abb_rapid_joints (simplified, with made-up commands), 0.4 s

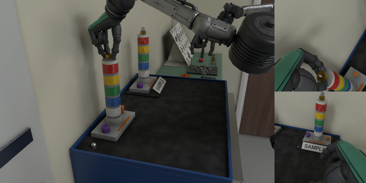R joints 54 96 -49 131 -96 44 -121, 426 -252 171, 7 49 -87, 99 -14 0, 39, tips 15 9 125, 15 84 126, 6 44 74, -10 40 66, -21 39 59. L joints 94 19 -61 44 73 -75 -7, 686 148 260, 0 0 -100, -88 47 0, 17, tips 15 -31 124, 23 -63 126, 7 -64 125, -10 -43 56, -22 -41 51. Torso joints 351. Base. Camera 399 823 461, 26 -87 -41, -96 -28 -3
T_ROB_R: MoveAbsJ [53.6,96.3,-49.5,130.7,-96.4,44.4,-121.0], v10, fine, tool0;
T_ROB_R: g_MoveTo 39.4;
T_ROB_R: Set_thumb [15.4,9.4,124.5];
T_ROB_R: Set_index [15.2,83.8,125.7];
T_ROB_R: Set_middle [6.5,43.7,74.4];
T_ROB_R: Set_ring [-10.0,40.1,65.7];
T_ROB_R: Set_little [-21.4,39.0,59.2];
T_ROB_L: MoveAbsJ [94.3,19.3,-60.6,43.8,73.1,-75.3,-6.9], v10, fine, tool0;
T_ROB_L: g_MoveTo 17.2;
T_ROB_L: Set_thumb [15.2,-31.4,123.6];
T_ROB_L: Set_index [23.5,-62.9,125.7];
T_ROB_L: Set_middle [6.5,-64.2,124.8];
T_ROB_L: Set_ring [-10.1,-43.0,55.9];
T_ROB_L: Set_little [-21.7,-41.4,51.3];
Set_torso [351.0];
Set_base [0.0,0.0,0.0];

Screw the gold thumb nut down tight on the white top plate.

T_ROB_R: MoveAbsJ [53.6,96.3,-49.5,130.7,-96.4,44.4,-121.1], v10, fine, tool0;
T_ROB_R: g_MoveTo 39.5;
T_ROB_R: Set_thumb [15.5,9.5,124.5];
T_ROB_R: Set_index [15.3,84.0,125.7];
T_ROB_R: Set_middle [6.5,43.7,73.7];
T_ROB_R: Set_ring [-10.1,40.3,65.7];
T_ROB_R: Set_little [-21.1,39.0,59.2];
T_ROB_L: MoveAbsJ [96.1,14.9,-57.4,32.1,78.1,-77.5,-24.8], v150, fine, tool0;
T_ROB_L: g_MoveTo 2.0;
T_ROB_L: Set_thumb [16.2,-46.0,119.0];
T_ROB_L: Set_index [22.0,-54.5,123.4];
T_ROB_L: Set_middle [6.4,-58.3,122.6];
T_ROB_L: Set_ring [-10.2,-43.4,55.6];
T_ROB_L: Set_little [-21.0,-40.5,52.1];
